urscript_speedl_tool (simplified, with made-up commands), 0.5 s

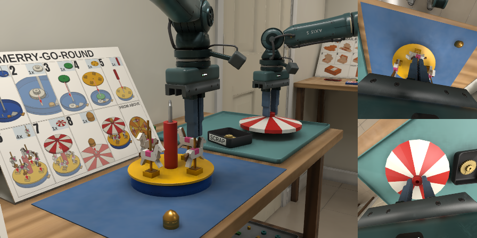R 265 223 1080, 1 100 0, -78 1 -63, 25. L 28 178 693, 2 100 -1, -61 1 -79, 3. Base. Camera 293, 0 22 98, 100 1 0

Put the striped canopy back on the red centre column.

right: speedl(in_tool([0.013, 0.027, -0.057, 0.00, 0.00, -0.01]), a=5)
right: rq_move(254)
left: speedl(in_tool([0.000, 0.000, 0.000, 0.00, 0.00, 0.00]), a=5)
left: rq_move(198)
set_base([0.000, 0.000, 0.000])
